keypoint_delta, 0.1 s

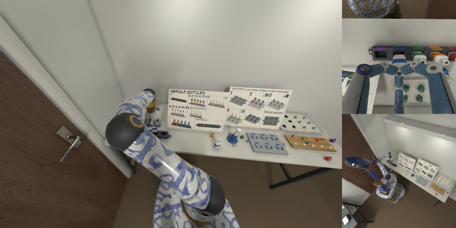R -114 617 472, 0 100 -1, -82 1 58, 9, tips 0 -12 132, 12 7 132, -11 6 132. Base. Camera 1509, 0 73 69, 100 0 0

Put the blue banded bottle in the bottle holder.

R501505499492500506508499496t500509494i488493491m512493491 B500500500
